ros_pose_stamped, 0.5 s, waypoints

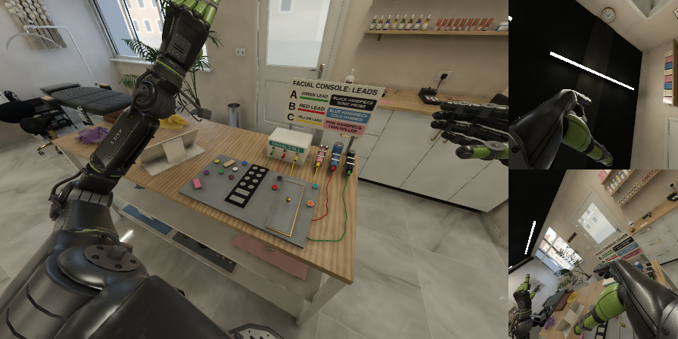R 430 -94 461, -2 99 -10, 99 3 10, 96, tips 15 -12 123, 21 106 124, 4 106 125, -13 107 122, -28 104 102. L 486 388 582, 89 26 36, 8 69 -71, 72, tips 15 12 123, 15 -106 124, 6 -43 74, -10 -40 66, -21 -39 59. Base. Camera 96 44 571, 66 38 -65, 50 -87 0
right_pose: {position: {x: 0.4297, y: -0.0940, z: 0.4614}, orientation: {x: -0.490, y: -0.558, z: -0.492, w: 0.454}}
right_gripper: {position: 0.0960}
right_thumb: {thumb_x: 0.0150, thumb_y: -0.0120, thumb_z: 0.1231}
right_index: {index_x: 0.0211, index_y: 0.1056, index_z: 0.1242}
right_middle: {middle_x: 0.0039, middle_y: 0.1062, middle_z: 0.1253}
right_ring: {ring_x: -0.0125, ring_y: 0.1067, ring_z: 0.1216}
right_little: {little_x: -0.0281, little_y: 0.1044, little_z: 0.1022}
left_pose: {position: {x: 0.4857, y: 0.3884, z: 0.5824}, orientation: {x: -0.310, y: 0.473, z: -0.239, w: 0.789}}
left_gripper: {position: 0.0718}
left_thumb: {thumb_x: 0.0151, thumb_y: 0.0123, thumb_z: 0.1230}
left_index: {index_x: 0.0154, index_y: -0.1055, index_z: 0.1238}
left_middle: {middle_x: 0.0060, middle_y: -0.0435, middle_z: 0.0743}
left_ring: {ring_x: -0.0097, ring_y: -0.0399, ring_z: 0.0659}
left_little: {little_x: -0.0210, little_y: -0.0392, little_z: 0.0595}
base: {forward: 0.0000, left: 0.0000, turn_left: 0.000}

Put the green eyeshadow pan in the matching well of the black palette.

right_pose: {position: {x: 0.4290, y: -0.0941, z: 0.4617}, orientation: {x: -0.490, y: -0.558, z: -0.493, w: 0.455}}
left_pose: {position: {x: 0.5558, y: 0.4868, z: 0.4224}, orientation: {x: -0.689, y: 0.397, z: -0.403, w: 0.452}}
left_gripper: {position: 0.0716}
left_thumb: {thumb_x: 0.0150, thumb_y: 0.0119, thumb_z: 0.1231}
left_index: {index_x: 0.0164, index_y: -0.1056, index_z: 0.1242}
left_middle: {middle_x: 0.0059, middle_y: -0.0432, middle_z: 0.0749}
left_ring: {ring_x: -0.0097, ring_y: -0.0399, ring_z: 0.0662}
left_little: {little_x: -0.0204, little_y: -0.0381, little_z: 0.0608}
base: {forward: 0.0001, left: 0.0003, turn_left: 0.000}
